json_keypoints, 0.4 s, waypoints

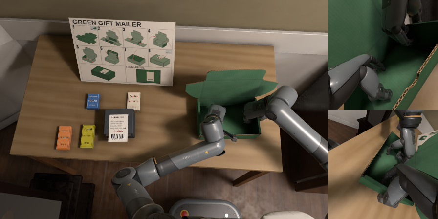R 518 -142 42, 1 -28 -96, 6 96 -27, 11, tips 14 25 122, 25 57 121, 6 47 66, -14 43 57. L 520 10 18, 0 -1 -100, -96 29 -1, 37, tips 16 -9 123, 27 -81 124, 6 -44 73, -13 -40 65. Base. Camera 124 204 1213, 35 2 -94, 3 -100 -2
{"right": {"points": [517.8, -109.0, 157.3, 517.5, -157.1, 46.2, 519.4, -127.2, 37.7], "thumb": [13.9, 24.7, 122.1], "index": [24.5, 57.2, 120.8], "middle": [5.6, 47.4, 66.2], "ring": [-13.6, 43.5, 57.4]}, "left": {"points": [519.3, 12.0, 138.2, 492.7, 18.5, 18.0, 547.1, 2.2, 18.4], "thumb": [15.9, -9.4, 122.7], "index": [26.7, -81.4, 124.4], "middle": [5.6, -43.9, 73.1], "ring": [-13.2, -40.5, 65.5]}, "base": [0.0, 0.0, 0.000]}

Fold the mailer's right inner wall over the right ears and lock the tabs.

{"right": {"points": [516.2, -102.1, 148.9, 518.9, -159.7, 42.6, 516.4, -131.3, 31.5], "thumb": [13.9, 24.4, 122.2], "index": [24.4, 54.9, 120.0], "middle": [5.6, 48.3, 66.6], "ring": [-13.7, 43.6, 57.0]}, "left": {"points": [516.7, 13.7, 123.6, 493.3, 20.5, 3.0, 545.4, 5.2, 4.3], "thumb": [16.5, -12.4, 123.4], "index": [26.2, -81.0, 124.6], "middle": [5.6, -43.9, 73.2], "ring": [-13.2, -40.5, 64.7]}}
